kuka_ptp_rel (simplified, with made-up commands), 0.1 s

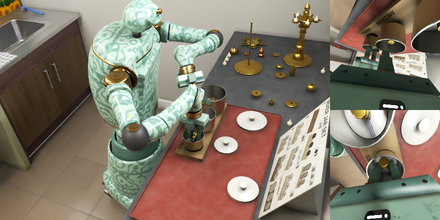R joints 103 64 -91 130 124 -108 -153, 406 -259 75, 0 0 -100, 96 -28 0, 26. L joints 93 11 -79 127 79 -92 83, 387 -121 150, 35 -60 -72, 86 50 0, 0. Torso joints 230. Base. Camera 627 -1250 1061, -25 73 -63, 96 25 -9

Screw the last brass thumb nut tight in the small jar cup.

R: PTP_REL {A1 -0.02, A2 0.06, A3 0.01, A4 0.02, A5 -0.02, A6 0.02, A7 -0.05}
R: GRIP(1.5)
L: PTP_REL {A1 0.01, A2 -0.06, A3 -0.02, A4 -0.03, A5 0.00, A6 -0.03, A7 0.04}
SET_base({forward 0.0, left -0.1, turn_left -0.04})
